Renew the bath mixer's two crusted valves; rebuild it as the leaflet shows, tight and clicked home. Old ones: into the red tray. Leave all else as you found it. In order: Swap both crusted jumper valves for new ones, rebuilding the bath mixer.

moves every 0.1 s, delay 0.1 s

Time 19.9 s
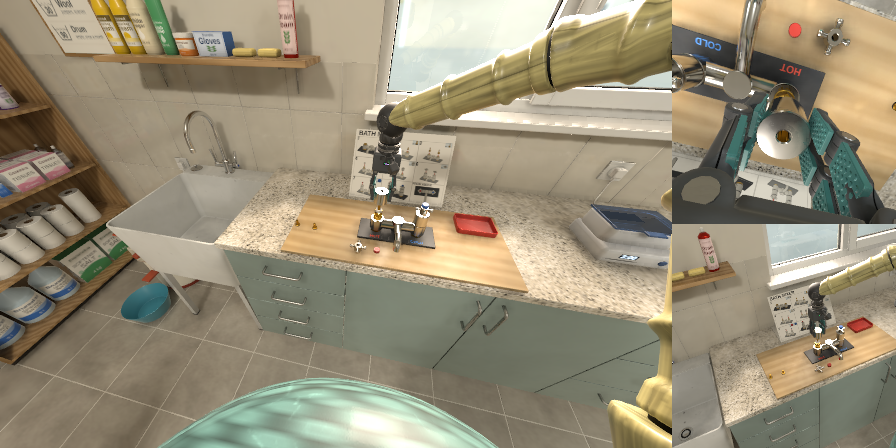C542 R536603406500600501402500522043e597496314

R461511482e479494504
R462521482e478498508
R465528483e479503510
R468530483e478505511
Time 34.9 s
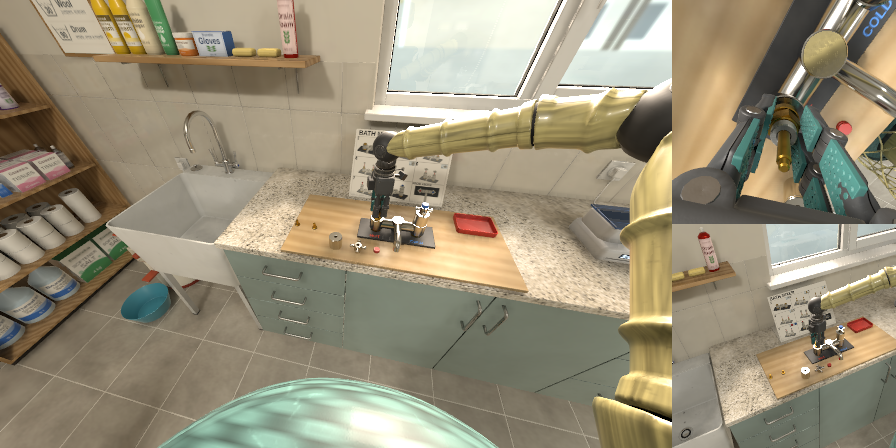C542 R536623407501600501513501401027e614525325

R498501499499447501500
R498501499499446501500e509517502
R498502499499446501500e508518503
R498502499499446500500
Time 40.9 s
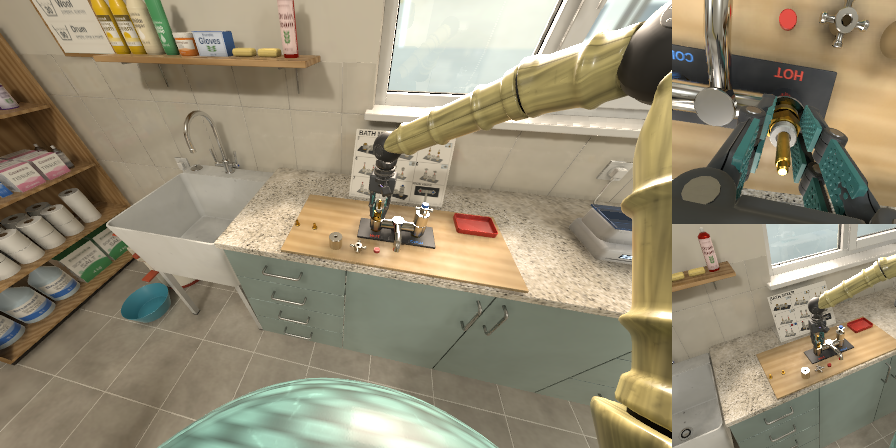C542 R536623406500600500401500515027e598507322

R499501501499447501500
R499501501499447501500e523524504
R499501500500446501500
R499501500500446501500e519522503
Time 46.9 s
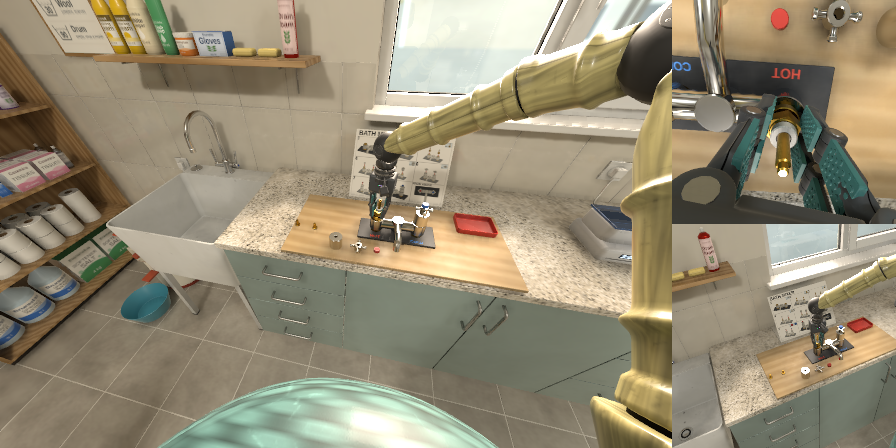C542 R536624406500600500406500534027e596505322

R499500500500449501500
R499500500499449501500e521521504
R499500500499448501500
R498500500500448501500e518522504
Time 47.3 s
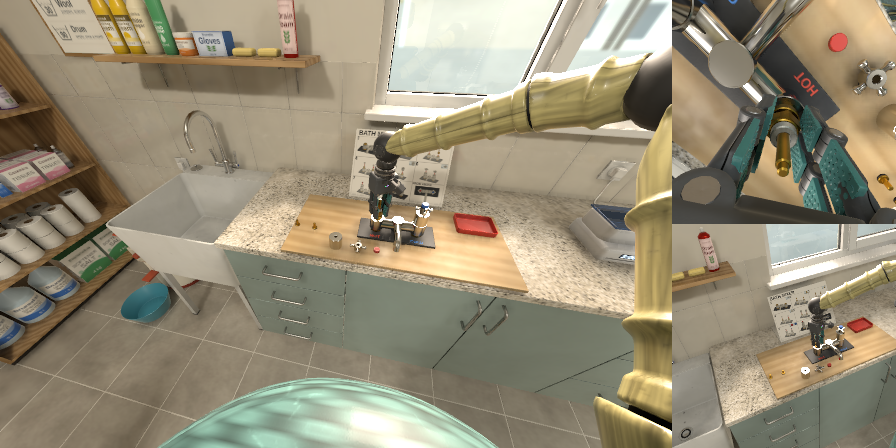C542 R536624406500600500409500459027e605514323

R498500500500448501500
R498500500499449501500e515521503
R498501500499449501500
R498501500499448501500e513520503
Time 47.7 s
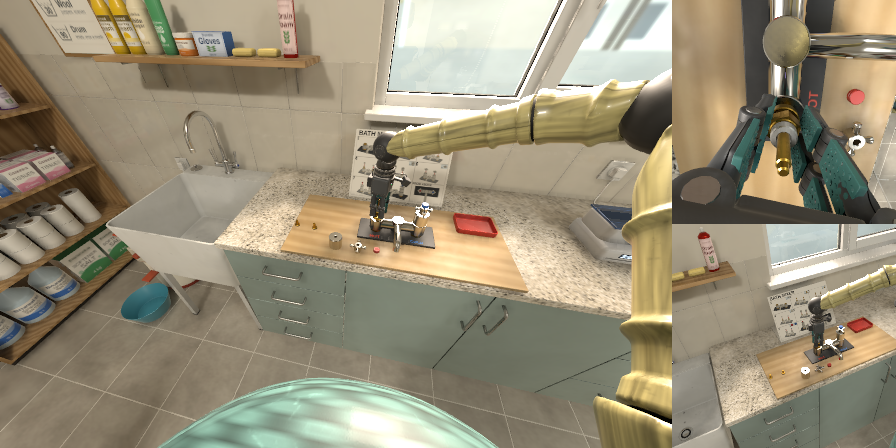C542 R536624406501600500463501407027e612522324

R498501500499449501500
R498500500499449501500e511519502
R498500500499448501500
R498499500499448501500e509517502
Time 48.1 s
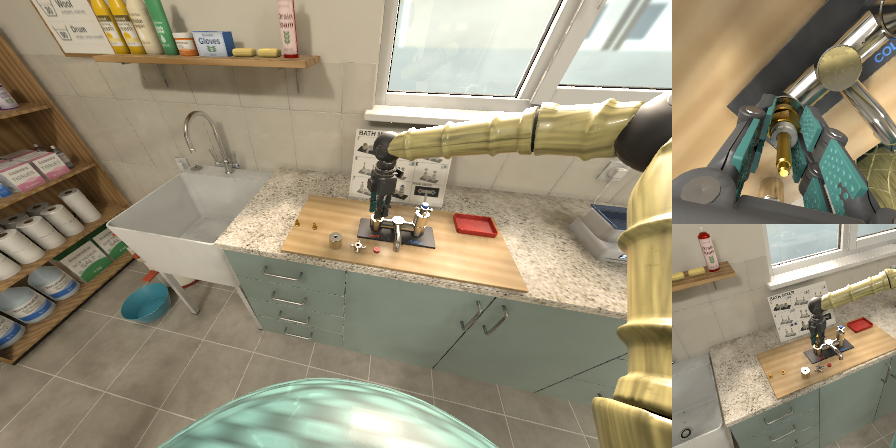C542 R537624407501600501538501408027e617529325

R498498499499448500500
R498497499499449500500e507515502
R499497500499450500500
R499496500499454500500e505512502
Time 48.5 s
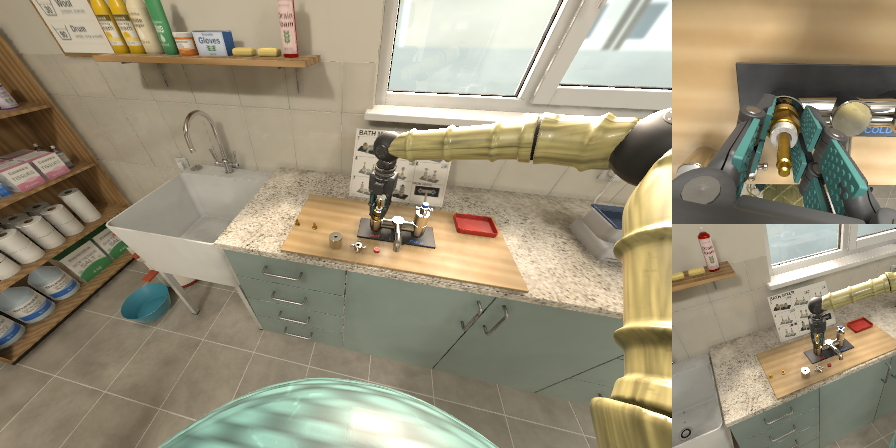C542 R536623406500600501595500470027e621537326

R499496500499472500500
hold
hold
hold
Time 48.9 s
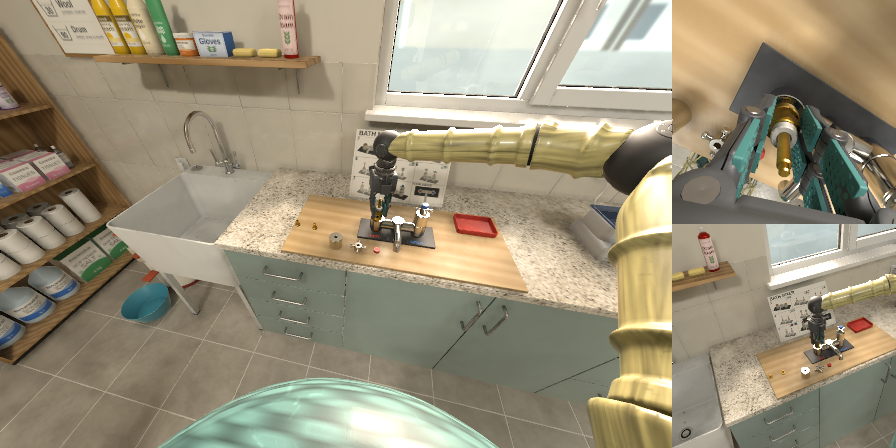C542 R536623407500600500600500504027e622539326

hold
hold
R499499499
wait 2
R500499500
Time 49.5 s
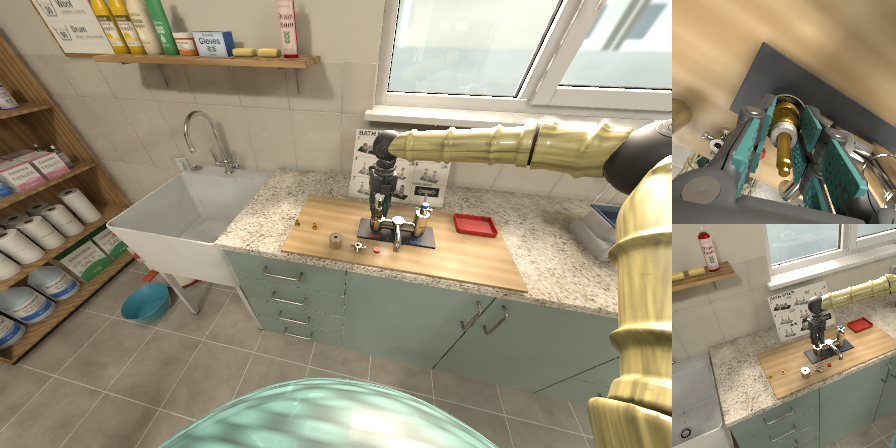C542 R536623406500600500600500504027e621539326

hold
R500491500
R499481500
R491479500500508500500
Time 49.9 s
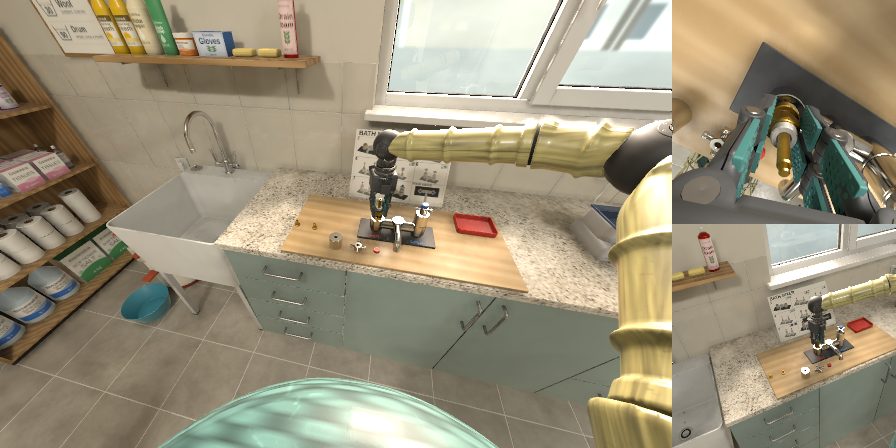C542 R536622406500600500600500504027e621538326

R480485500500520500500e486489504
R472496500500531500500e480491508
R468505500500538500500e474491511
R469513500500540500500e473493512
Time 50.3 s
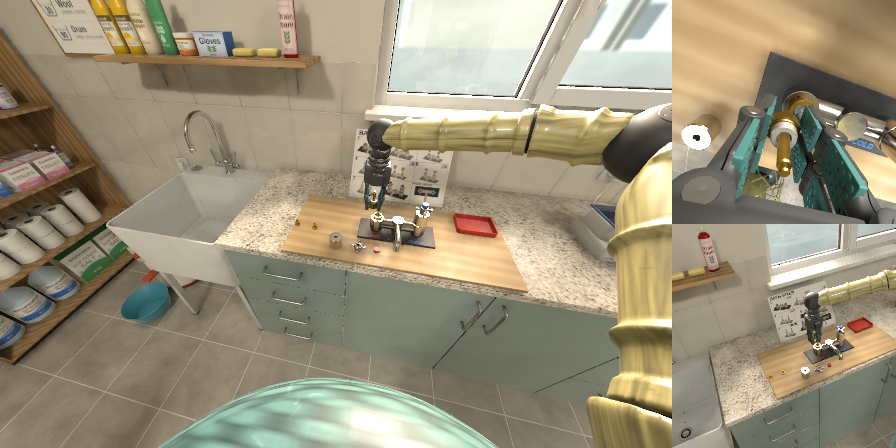C542 R529615407500600500597500476027e616533327

R472518500501541500500e474495512
R475523500501541500500e475497511
R477525500501541500500e475499511
R479526500500541500500e476500510
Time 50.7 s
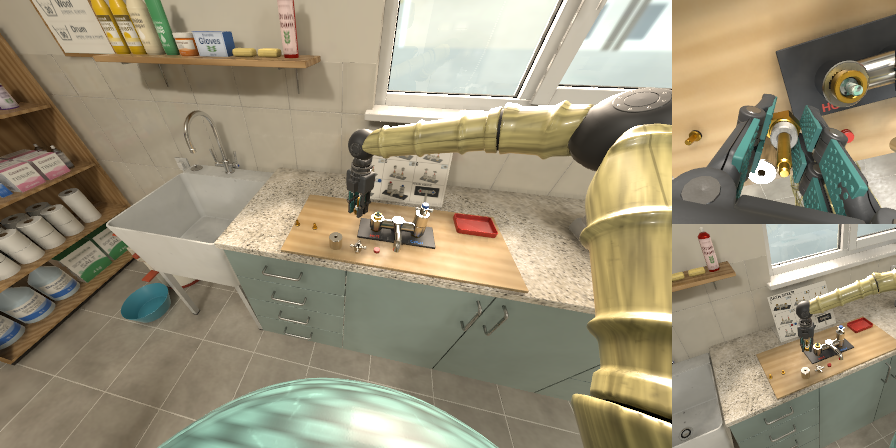C542 R517623407500600500565500424027e604530333

R481527500500542500500e476500510
R485526499501537500500e480501508
R489524499501532500500e483502507
R494521499500521500500
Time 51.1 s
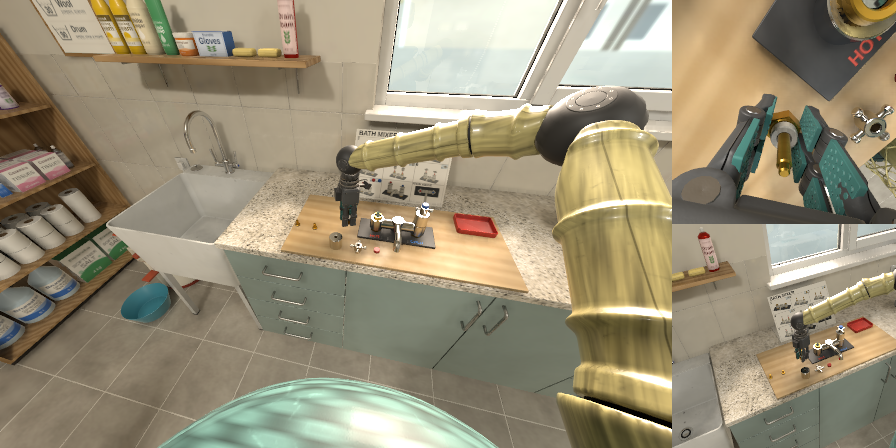C542 R508636407500600500510500401027e594531337

R498517500500508500500
R500512500
R500506500
R500502500
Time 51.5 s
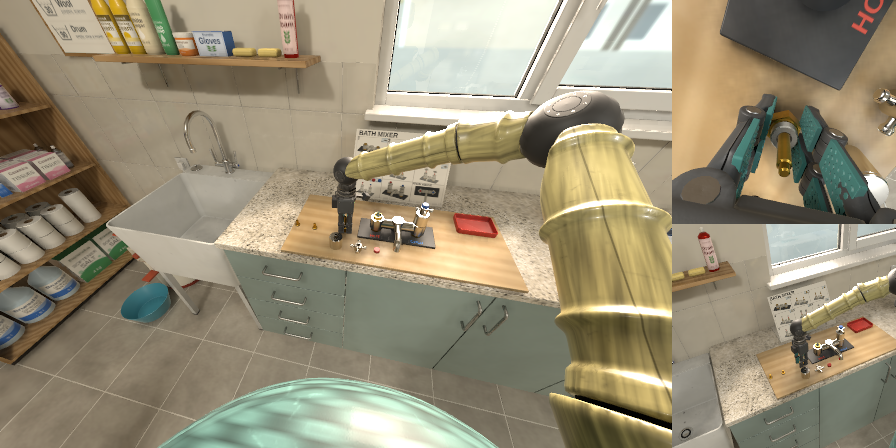C542 R507644407500600500491500400027e591533339

R500502500500500500500
hold
hold
R500502500500500500515
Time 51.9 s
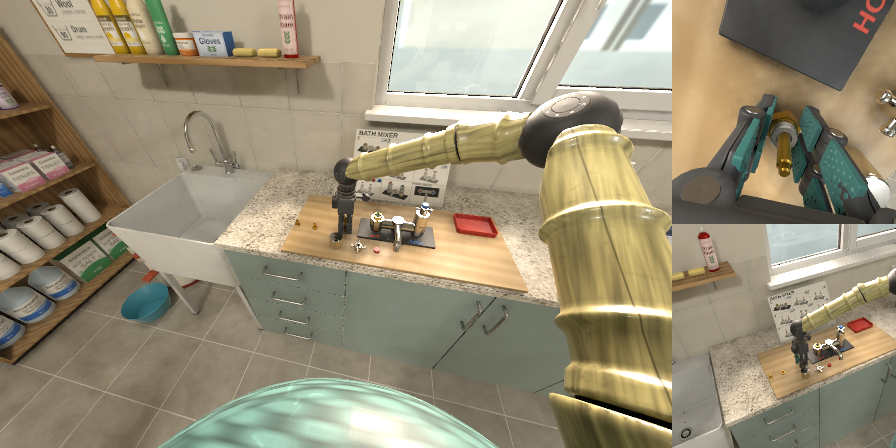C542 R507644407500600500491500400027e590533339

hold
hold
hold
hold
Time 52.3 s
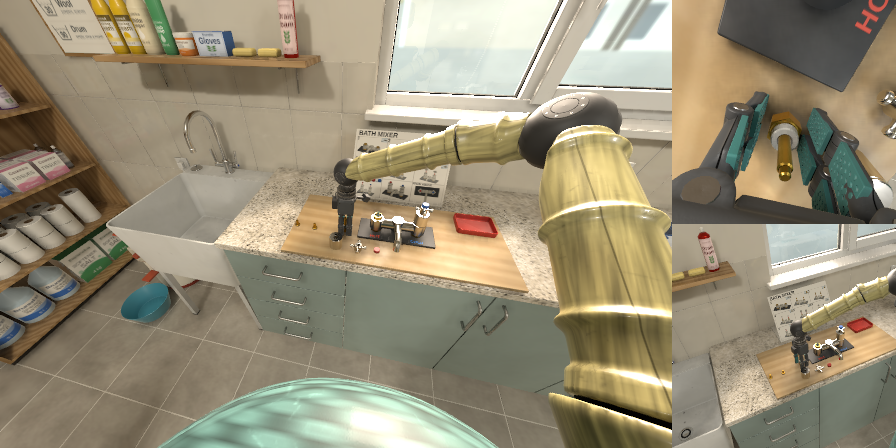C542 R507644407500600500491500400042e590533339

hold
R500494500
R500486500
R500477500e503490495
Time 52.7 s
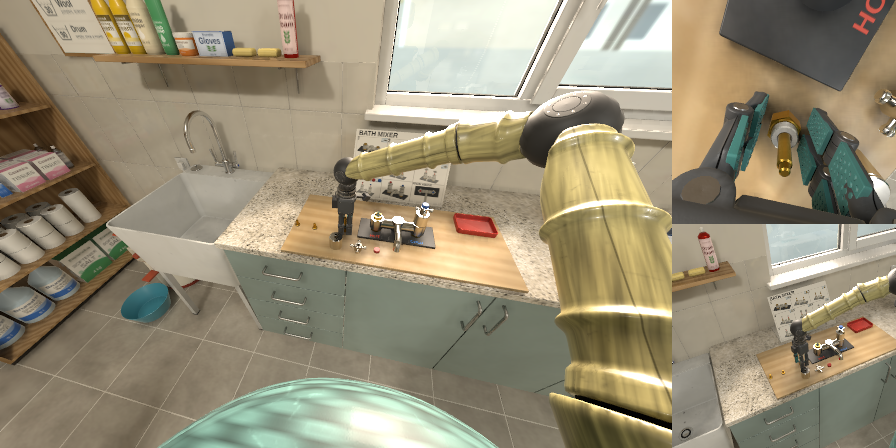C542 R507643407500600500491500400042e591533339

R499471499e504488494
R499465499e504484492
R502461500500502500484e504481490
R509467501500512500500e505481489
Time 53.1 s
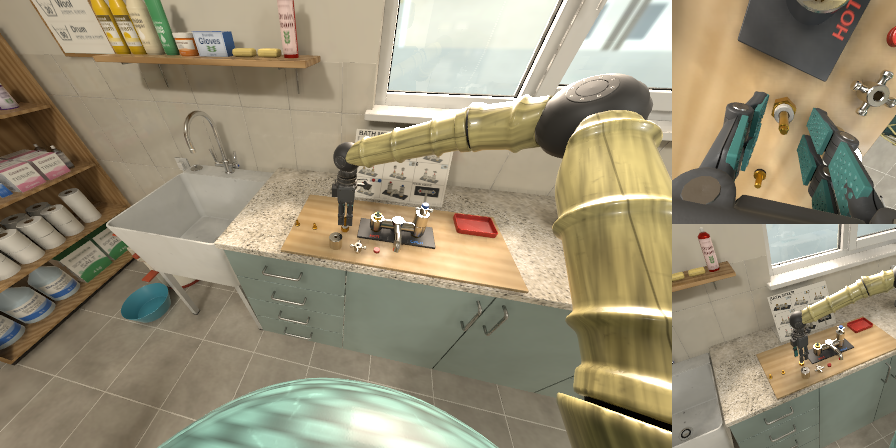C542 R507629407500600500491500400042e592527336

R517476502500524500500e507482488
R525484503500534500500e509483488
R529489503500539500500e508482487
R530493502500541499500e507483488
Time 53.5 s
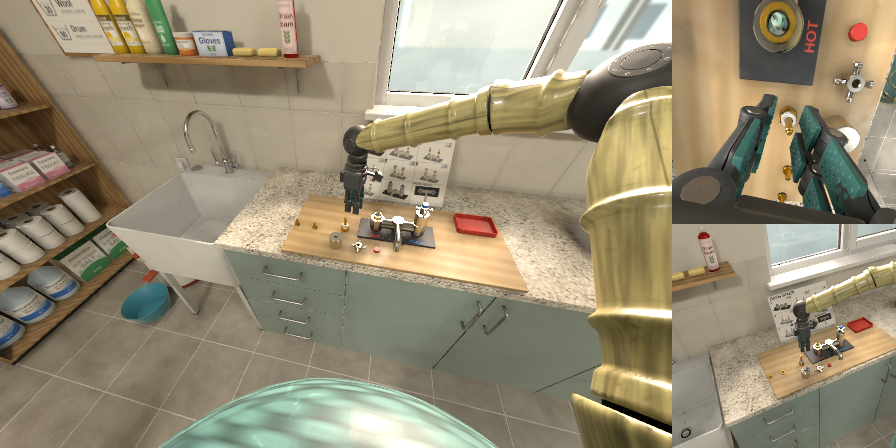C542 R516619408500600501453500412026e596519330

R529496502499541499500
R528498503500541500500
R527500503500541500500e502486490
R524499502500541500500e500487491
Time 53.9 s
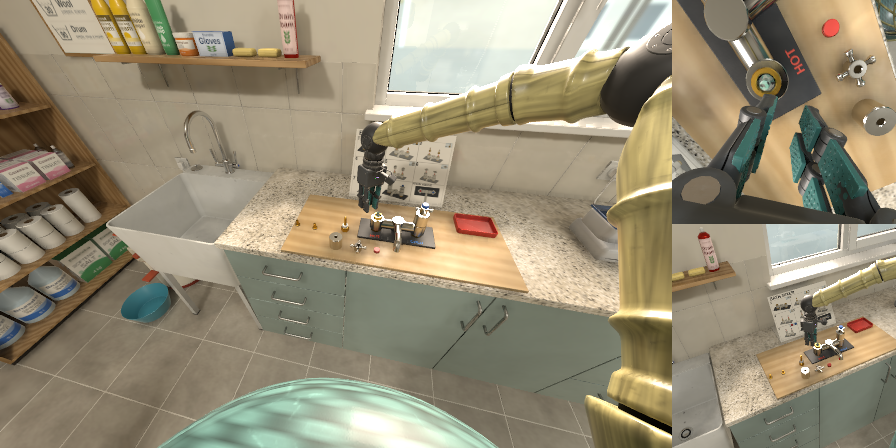C542 R528618409500600500410500456026e598511325

R520500502500541499500e496487493
R514500502500536499500
R510501501500529499500
R505500500500517500500
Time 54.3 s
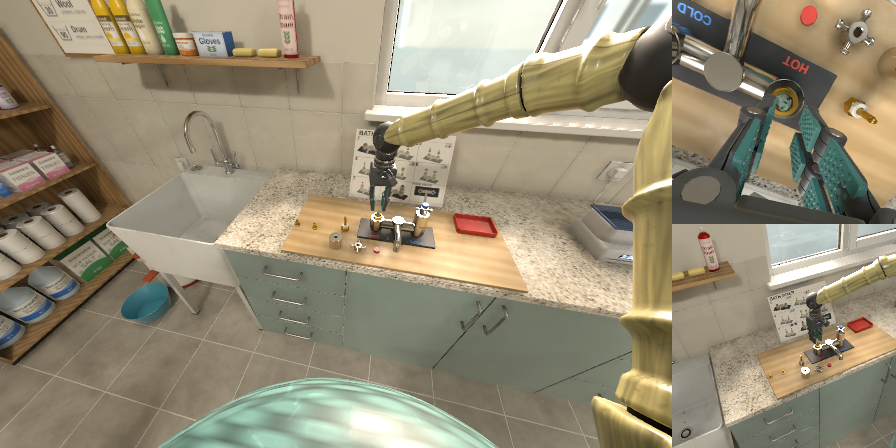C542 R537618410500600500401500517026e596505322

hold
hold
hold
hold
hold
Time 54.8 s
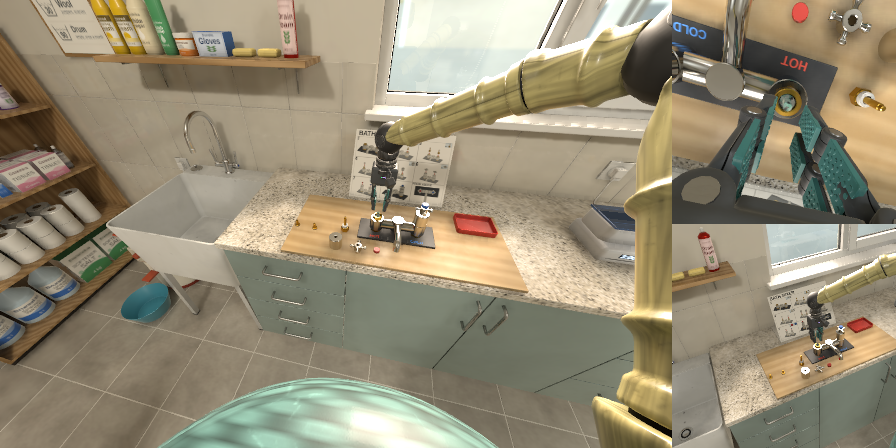C542 R537618410500600500402500522026e595504321

R500505500
R501510500
R500512500
R500510500
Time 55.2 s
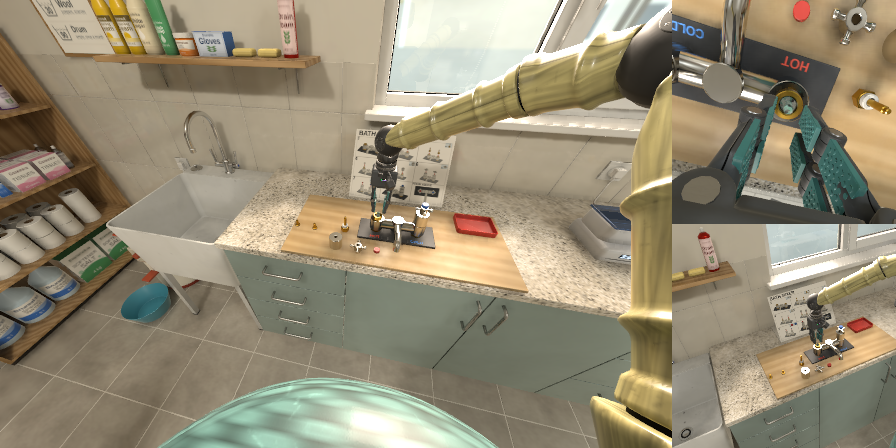C542 R537621410500600500402500522026e595505322

R500506500e501505502
R500503500e501504502
Re500501501
R499500500
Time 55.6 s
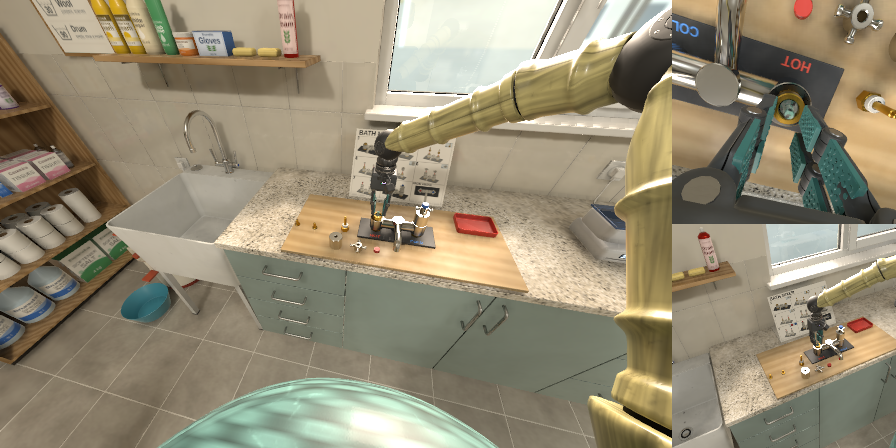C542 R537624410500600500402500522026e595507323

hold
R500500499500500500474
R500500500
hold
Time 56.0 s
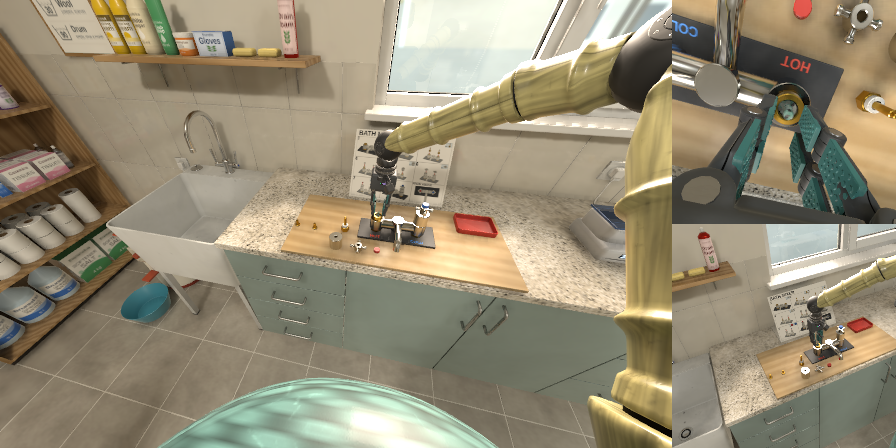C542 R537624410500600500402500522020e595507323

hold
hold
hold
R500488500
R502475500e504490491
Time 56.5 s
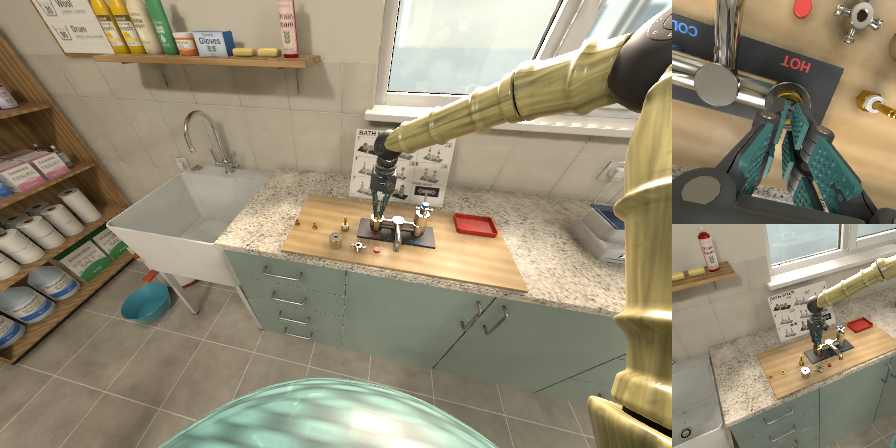C542 R537624410500600500402500522009e595507323

R514466499e512487485
R528464499e520488481
R540466500e526490479
R547472499e529494479
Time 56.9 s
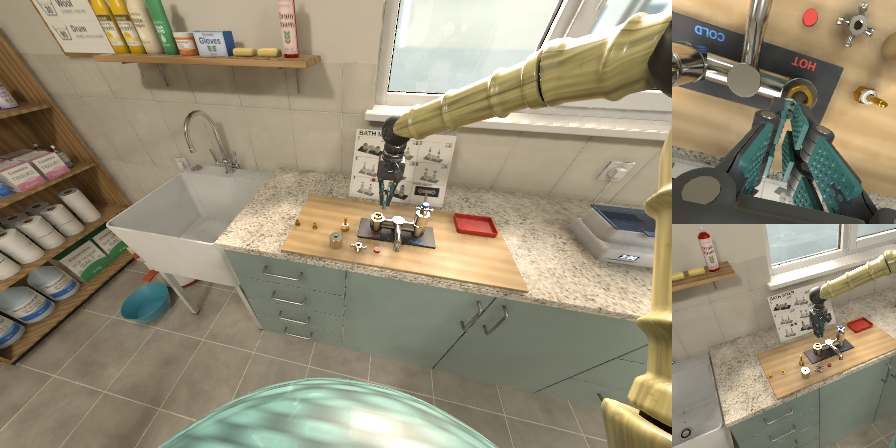C542 R543611410500600501402499522009e600501317

R550479499e530498481
R552485499e529501482
R554492500e528503484
R555499500e527507486
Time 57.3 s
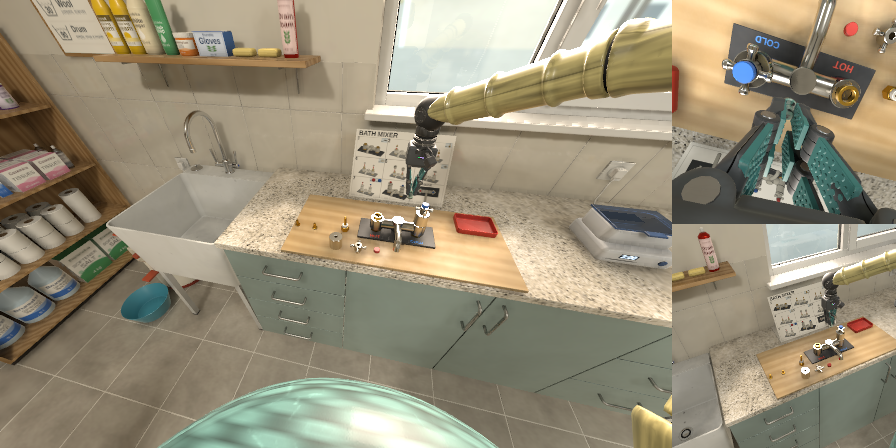C542 R565601409499600500402499522009e613500308

R555504499e527510487
R554509499e526512488
R552513499e524513491
R551516499e523515492
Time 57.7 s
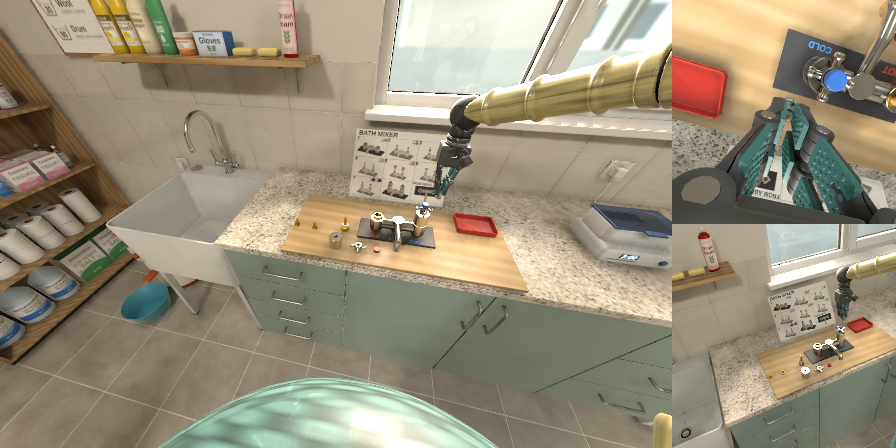C542 R589602409499600500402499522009e626504302

R551520499e522516493
R550524499e521518495
R547526500e519519497
R546529499e518521497
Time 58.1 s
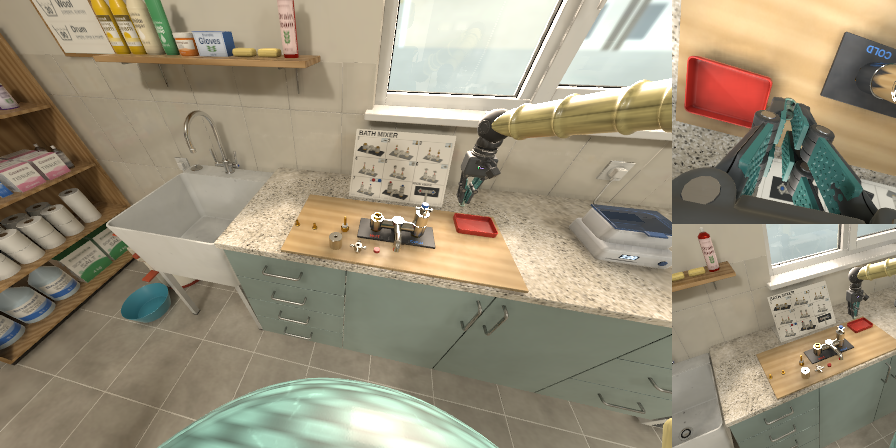C542 R612611409499600500402499521009e636512299

R544531499e516521498
R540530499e514521500
R532526499e511518501
R523520499e508514501
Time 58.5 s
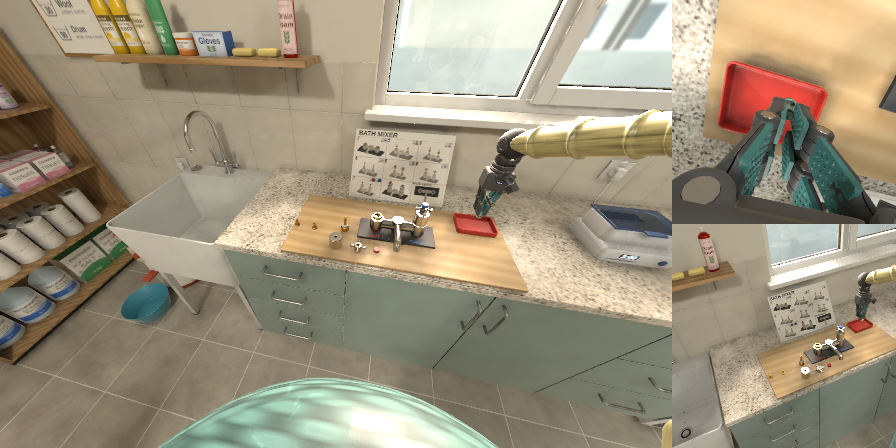C542 R631624409499600500402499522009e643521298

R512510500e504507501
R503502500e501502500
hold
hold
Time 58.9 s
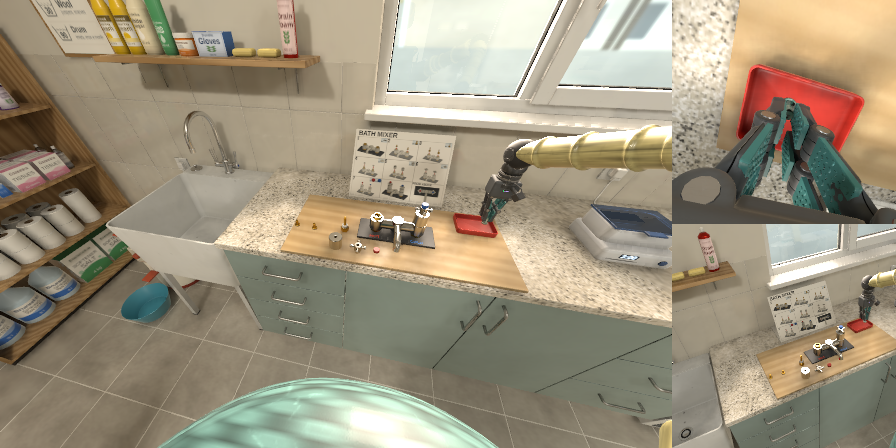C542 R638630409500600500402499522009e645525298

hold
hold
R502504501
R504509502
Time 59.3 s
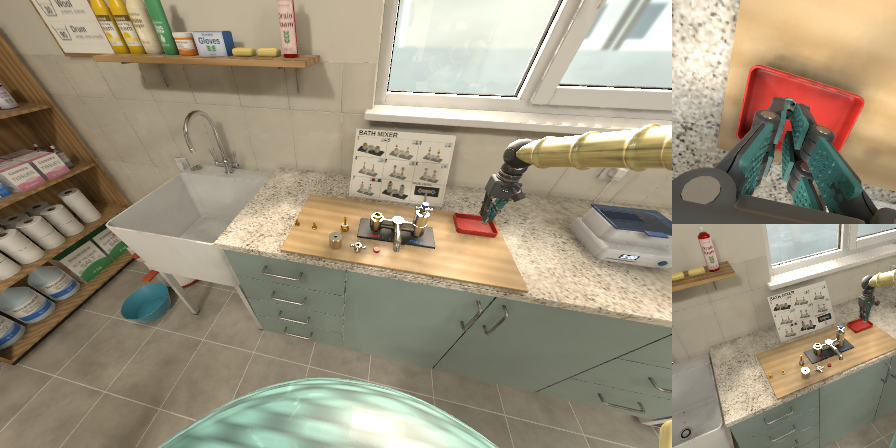C542 R638630409500600500402500522009e645525298

R503516502
R501518501
R500516500
R500511499
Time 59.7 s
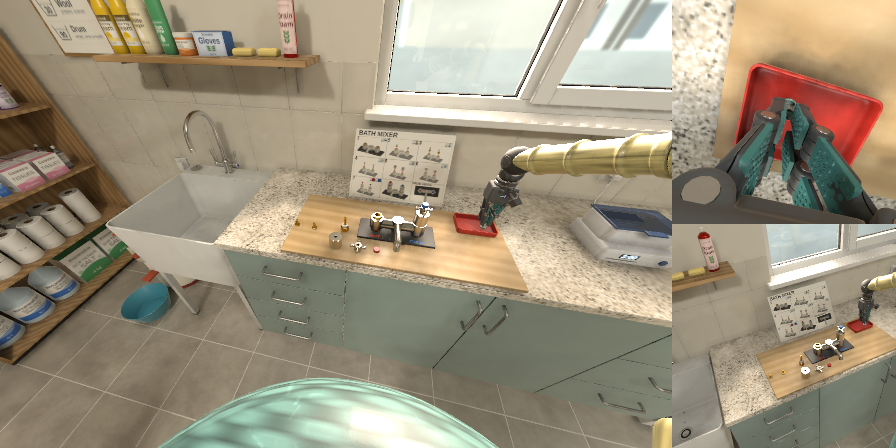C542 R639637409500600500402500522009e645528300

R499507499
R499504500
R499502500
hold
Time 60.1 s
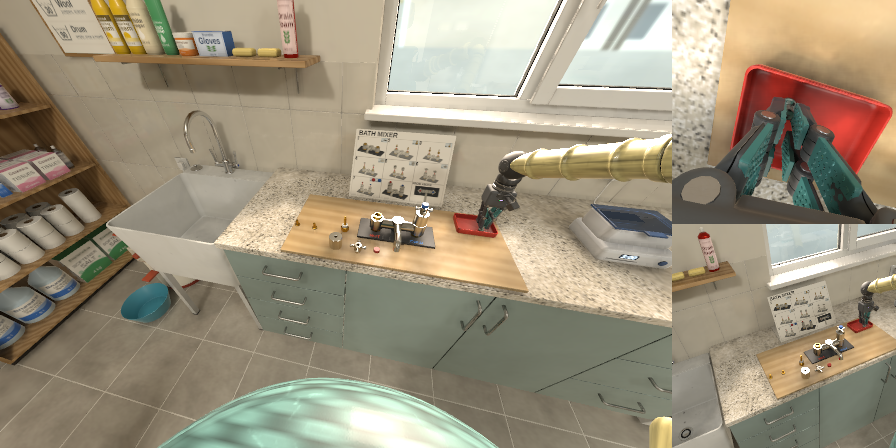C542 R639640409500600500402500522009e645529302

hold
R500502500500500500517
hold
hold
hold
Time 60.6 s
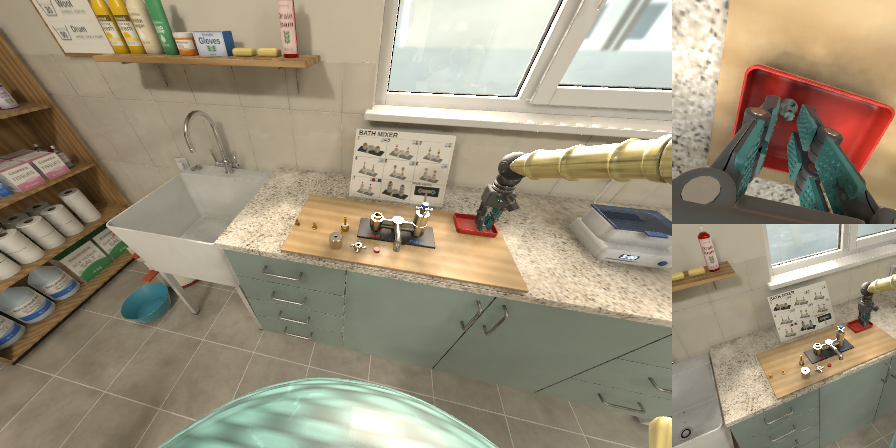C542 R639640409500600500402500522026e645530302

hold
hold
hold
R499488500e502497496
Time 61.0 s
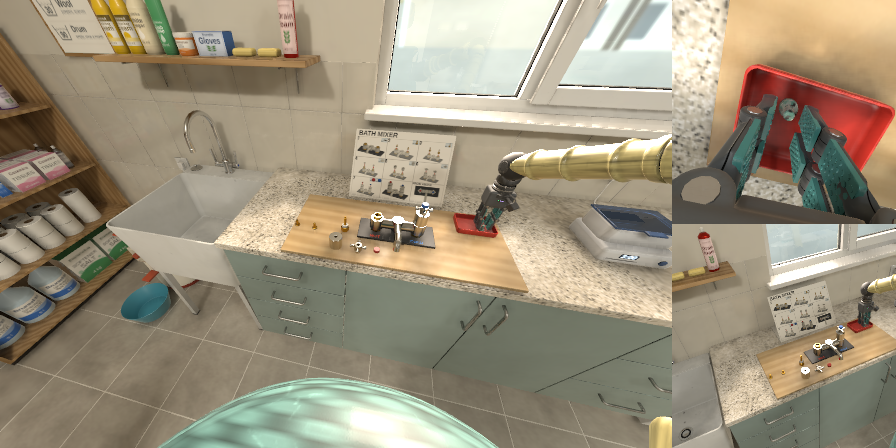C542 R639640409500600500402500522026e645530302

R497476499500500500510e502492493
R486467497e498483492
R472464495e493477493
R461464495e489474494
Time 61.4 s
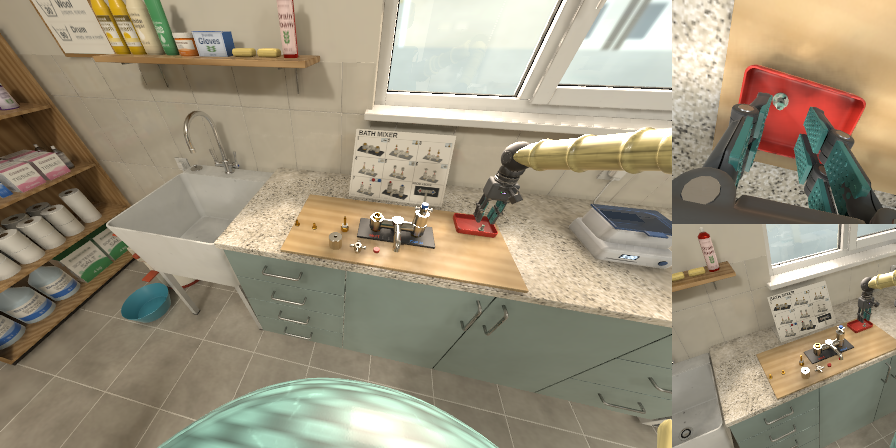C542 R635630409500600501402500522036e645526299

R455467493e487474495
R452471492e486476497
R451474492e485477498
R450476492e483478500
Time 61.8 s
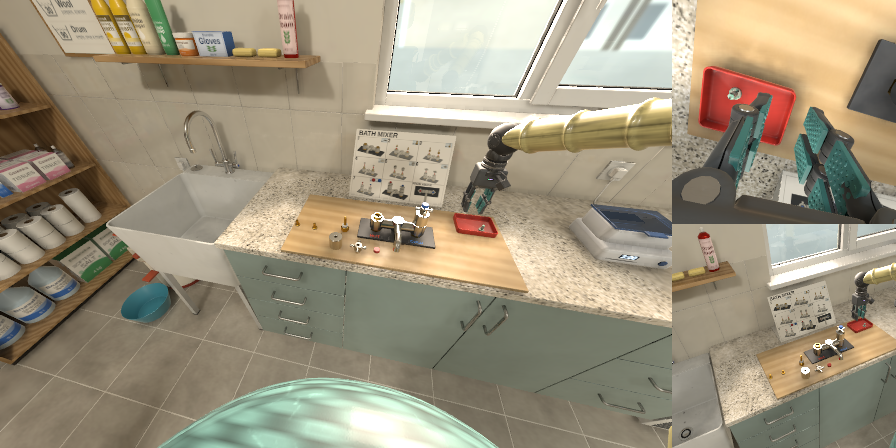C542 R616616405500600501402500522036e640514297

R448476492e482479500
R447478491e481481501
R448481491e480482503
R449485491e480483504
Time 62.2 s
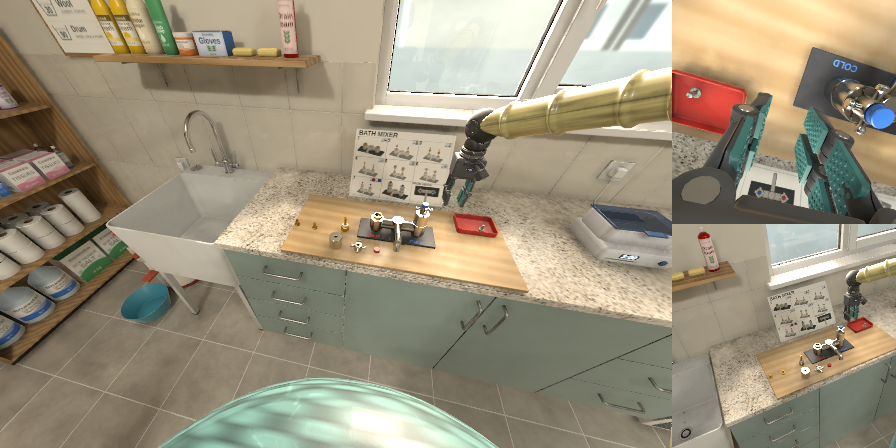C542 R594606402500600500402500522036e632505296

R451489492e480485505
R461495494e483491506
R473500495e489495505
R486502497
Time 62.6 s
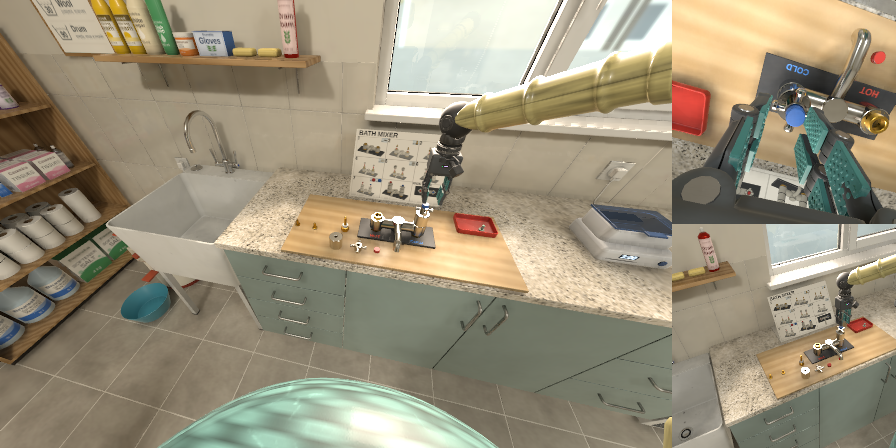C542 R575603398500600500402500522036e623498299

hold
hold
hold
R500504501
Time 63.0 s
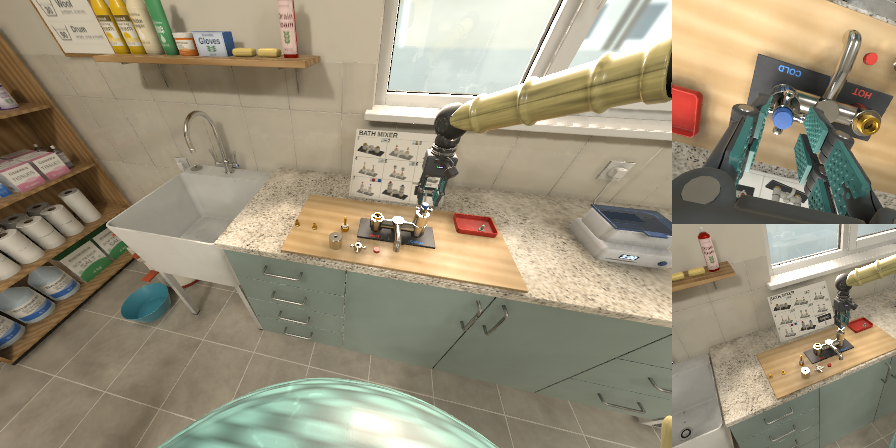C542 R573604398500600500402500522036e621498299

R501509501
R501511501
R500510500
R499506500
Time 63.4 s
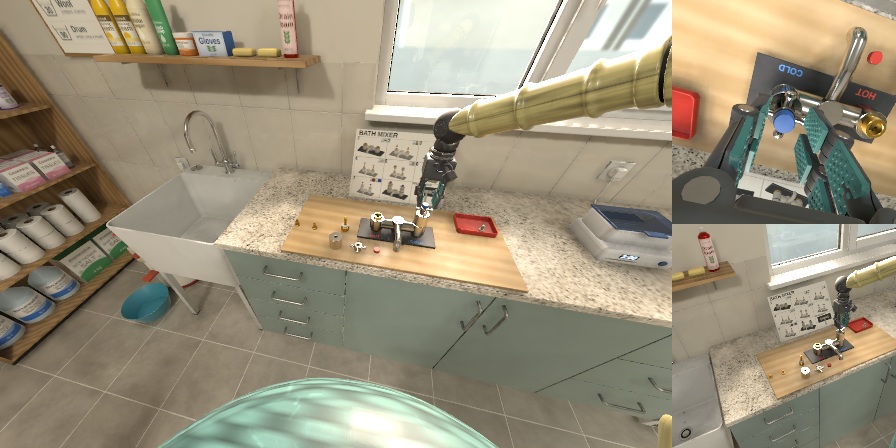C542 R573608398500600500402500522036e621499301

R499503500
hold
R500501500
R500500500500500500464
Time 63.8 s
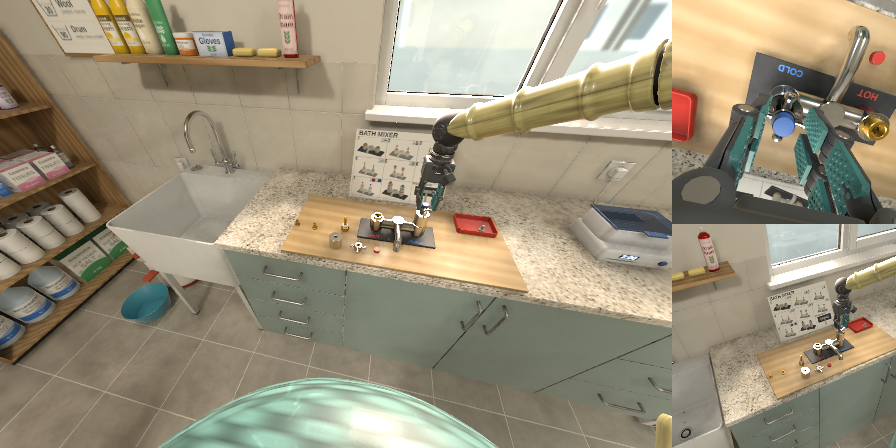C542 R573609398500600500402500522036e621500301

hold
hold
hold
hold
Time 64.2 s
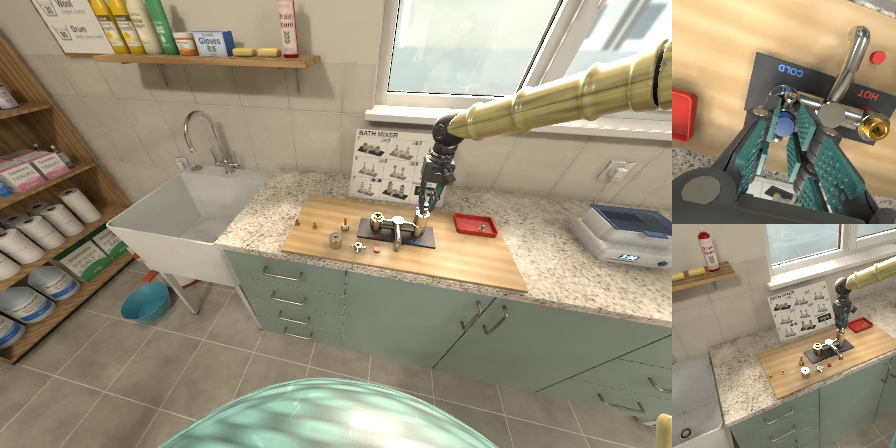C542 R573609399500600500402500522018e621500301

hold
R499491499
R498483497e502495493
R494483482e504490486
R489493467e505486481
R486508461e504488483
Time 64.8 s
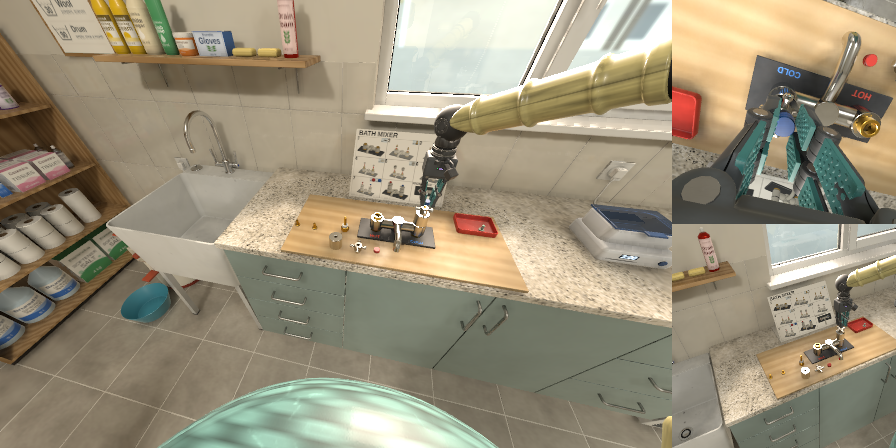C542 R572604395500600500402500521018e622497298

R486523462e503495491
R489537469e501502500
R491543476e499506508
R493547482e497510515
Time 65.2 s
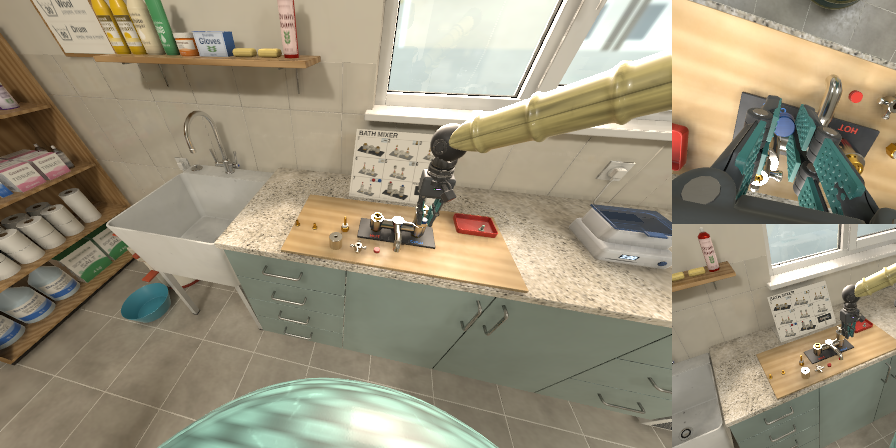C542 R566613380500600500402500522018e623494294

R495548488e495513519
R497546493e494515520
R499541496e494515519
R499530498e495512515
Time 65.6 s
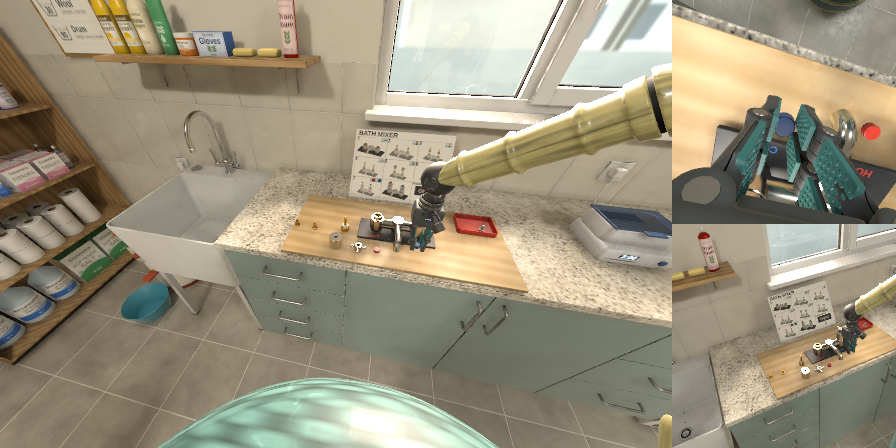C542 R564634374500600500402500522018e621499301

R500519499e497508510
R500510499e498504506
R500505500e499502503
R499502500e499501501
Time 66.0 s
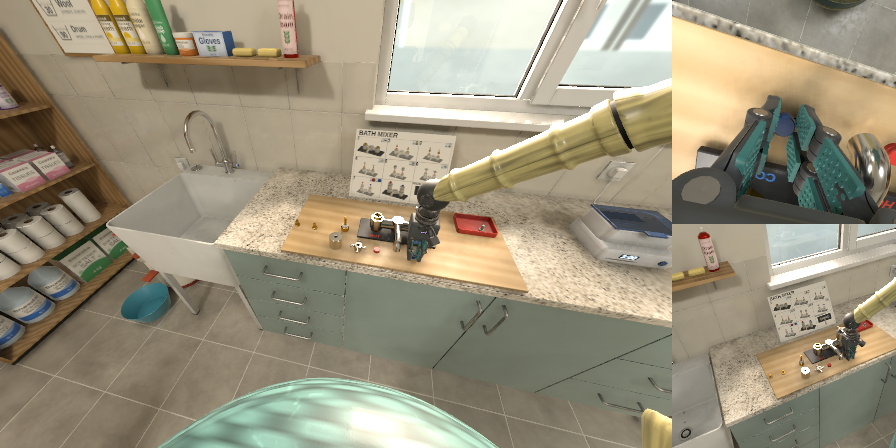C542 R564644373500600500402500522018e619503306

Re500501501
hold
hold
R500501500500500500518
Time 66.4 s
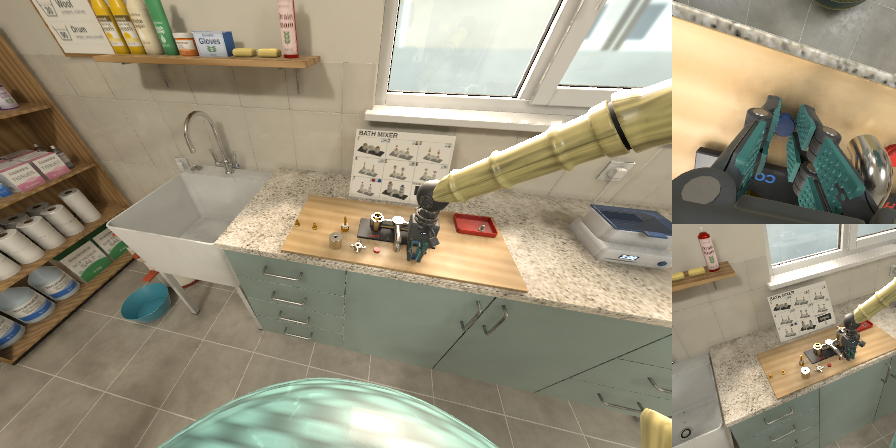C542 R564644374500600500402500522018e619504307

hold
hold
R499500500
hold
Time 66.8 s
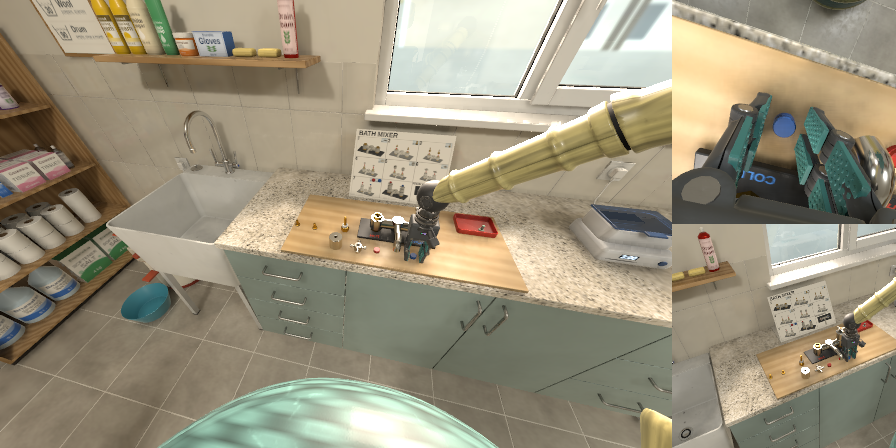C542 R564644373500600500402500522036e619504307

hold
hold
R500491500
R500480500500499500526
R500467502500494500500e509491483
